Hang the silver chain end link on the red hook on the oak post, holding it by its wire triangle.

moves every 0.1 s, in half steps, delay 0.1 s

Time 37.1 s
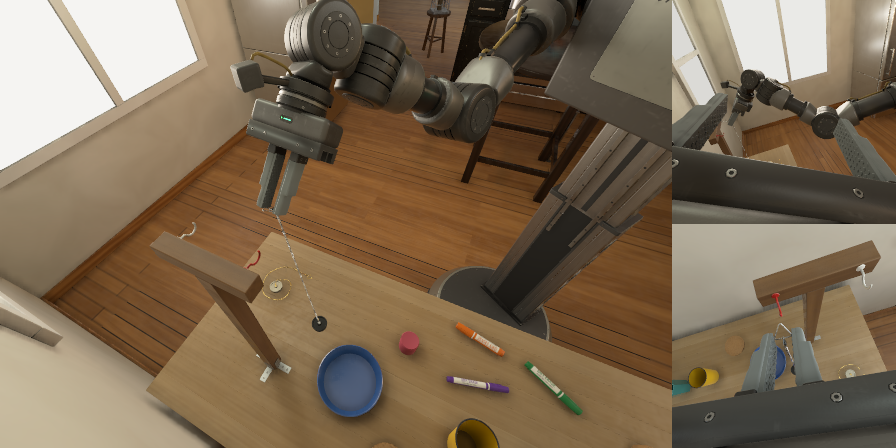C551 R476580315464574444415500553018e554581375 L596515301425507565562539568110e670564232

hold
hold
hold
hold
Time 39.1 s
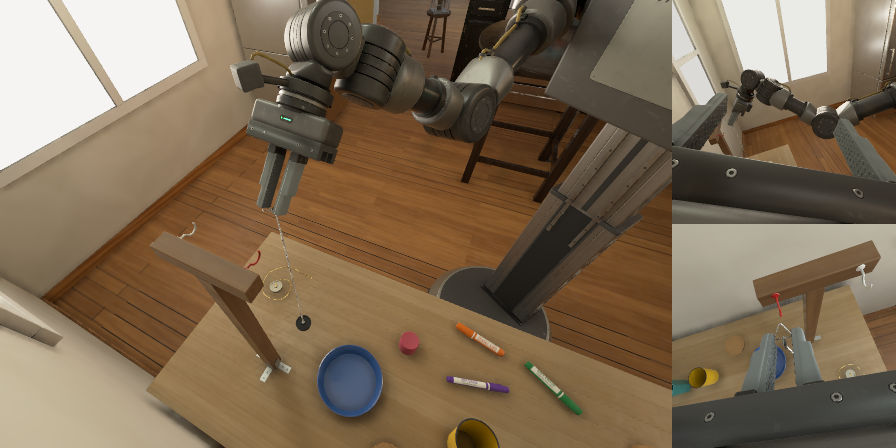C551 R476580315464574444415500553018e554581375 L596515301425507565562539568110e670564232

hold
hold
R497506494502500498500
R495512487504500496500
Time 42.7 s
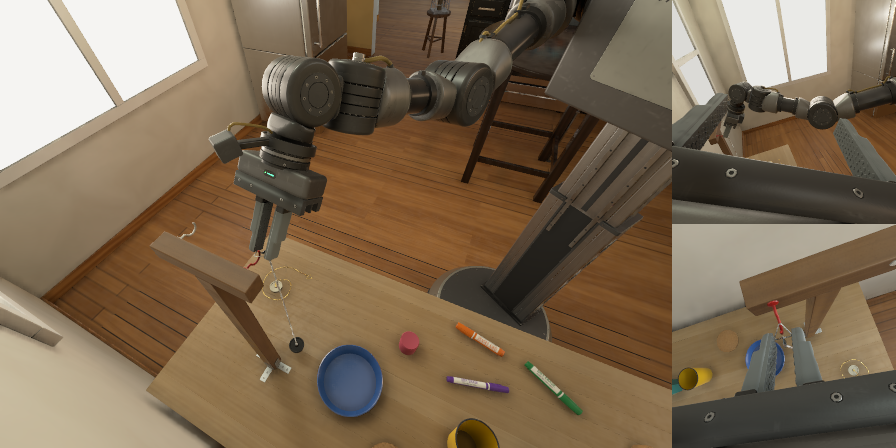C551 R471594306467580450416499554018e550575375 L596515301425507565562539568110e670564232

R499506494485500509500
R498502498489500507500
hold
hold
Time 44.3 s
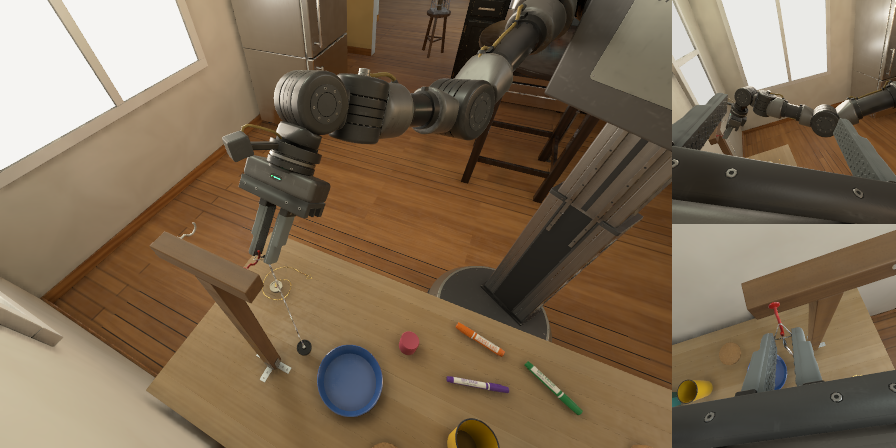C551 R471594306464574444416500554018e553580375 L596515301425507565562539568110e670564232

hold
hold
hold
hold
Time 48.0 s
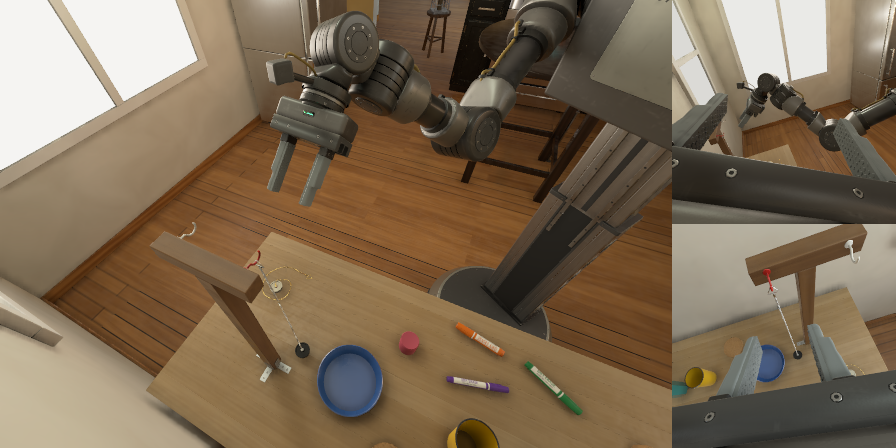C551 R480584324460568439416500554049e560594376 L596515301425507565562539568110e670564232

hold
hold
hold
hold
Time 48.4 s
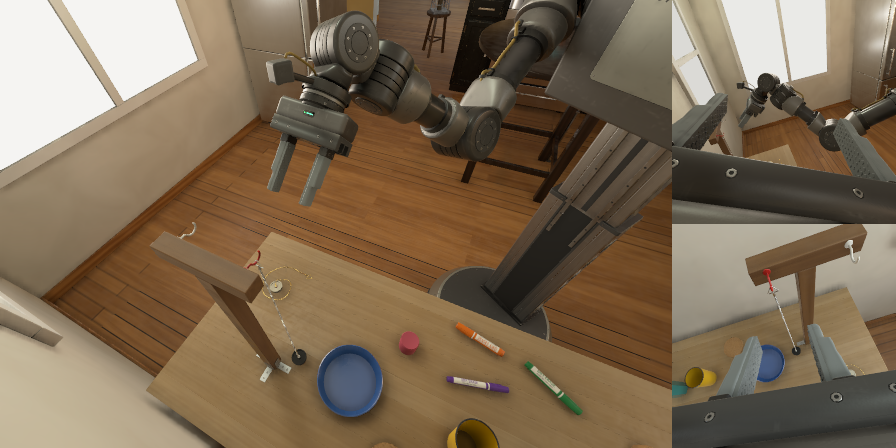C551 R480584324460568439416500554049e560594376 L596515301425507565562539568110e670564232

hold
hold
hold
hold
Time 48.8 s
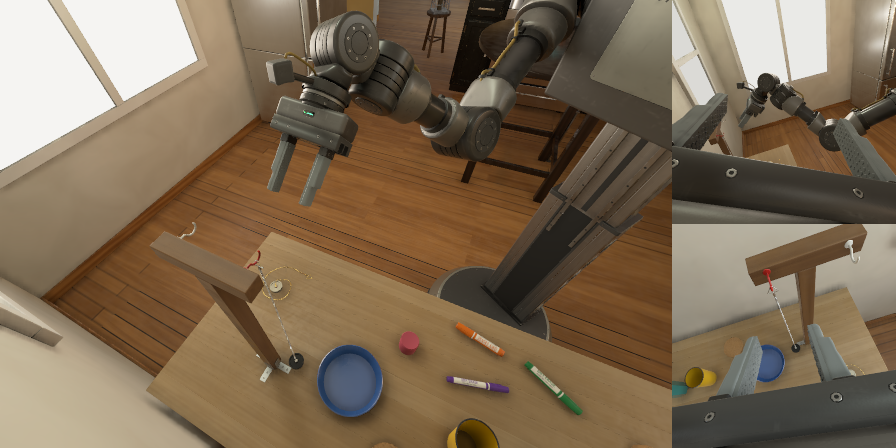C551 R480584324460568439416500554049e560594376 L596515301425507565562539568110e670564232

hold
hold
hold
hold
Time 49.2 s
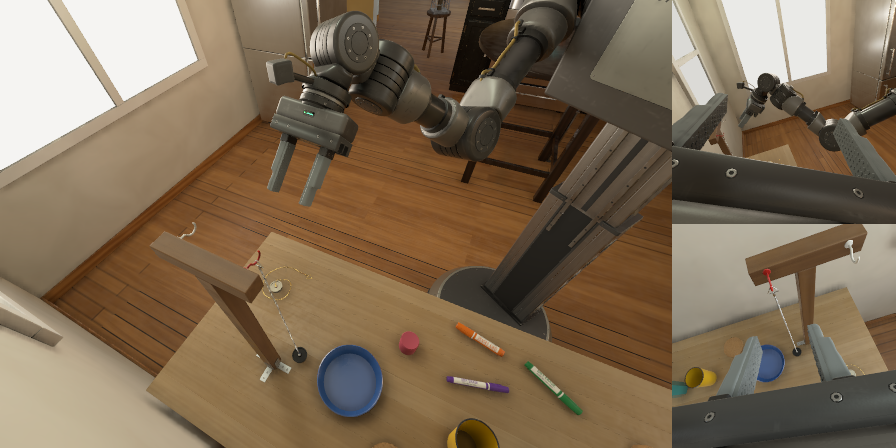C551 R480584324461568439416500554049e560594376 L596515301425507565562539568110e670564232

hold
hold
hold
hold
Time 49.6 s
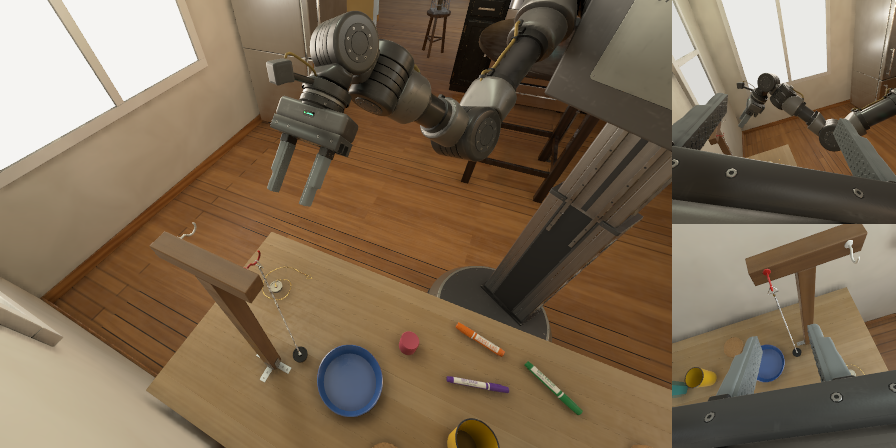C551 R480584324461568439416500554049e560594376 L596515301425507565562539568110e670564232

hold
hold
hold
hold
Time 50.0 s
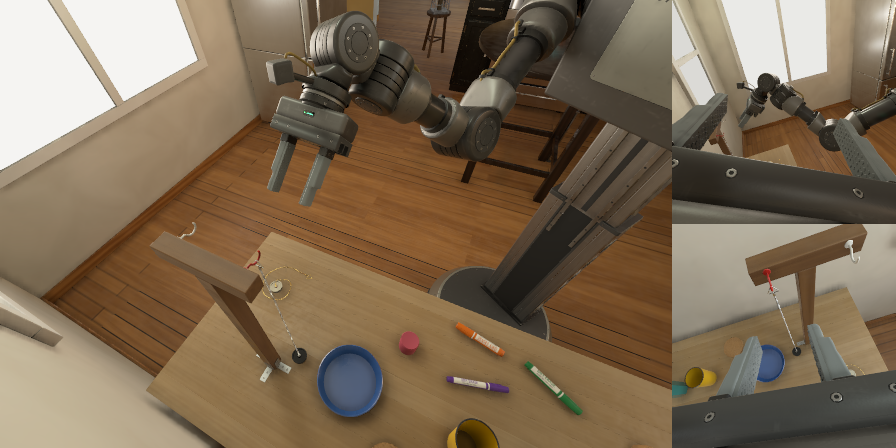C551 R480584324461568439416500554049e560594376 L596515301425507565562539568110e670564232

hold
hold
hold
hold
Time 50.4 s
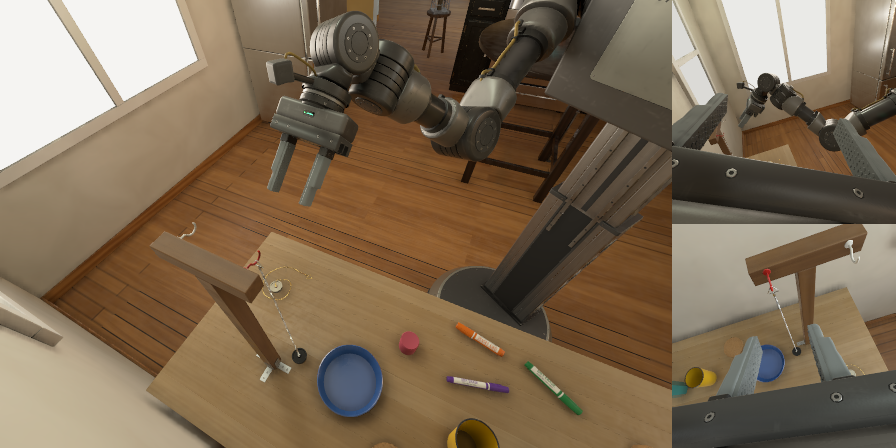C551 R480584324461568439416500554049e560594376 L596515301425507565562539568110e670564232

hold
hold
hold
hold
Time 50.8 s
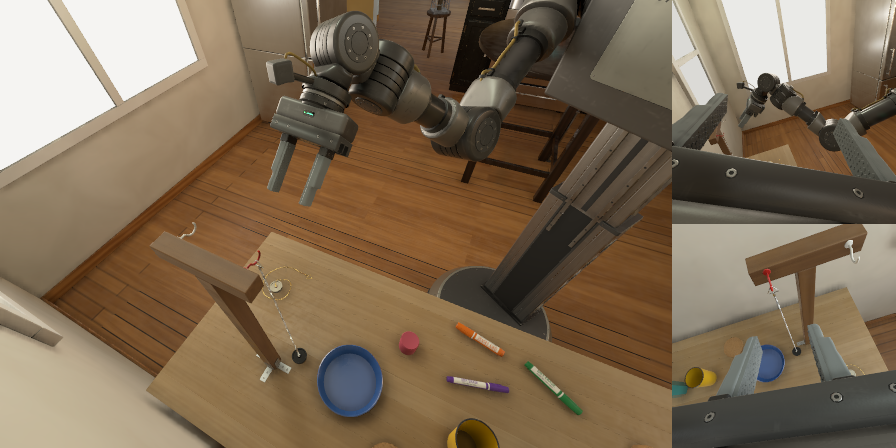C551 R480584324461568439416500554049e560594376 L596515301425507565562539568110e670564232

done
